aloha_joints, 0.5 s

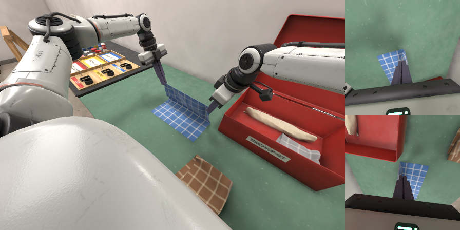R joints 110 -14 -115 59 123 -55 -24, 515 194 928, 16 33 -93, -99 5 -15, 2. L joints 116 64 -122 62 121 -82 -101, 522 487 938, 14 -28 -95, 99 -5 16, 2. Torso joints 309. Base. Head 43 46. Camera 129 55 1280, 51 48 -72, 68 -73 0
[2.025, 1.121, -2.130, 1.090, 2.108, -1.423, -1.758, 0.01, 1.919, -0.239, -2.006, 1.030, 2.144, -0.959, -0.426, 0.01, 0.309, 0.000, 0.000, 0.000, 0.750, 0.799]

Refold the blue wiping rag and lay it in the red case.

[2.051, 1.258, -2.142, 1.271, 2.041, -1.365, -1.714, 0.00, 1.950, -0.228, -2.054, 1.183, 2.092, -0.848, -0.311, 0.00, 0.309, 0.000, 0.000, 0.000, 0.750, 0.799]
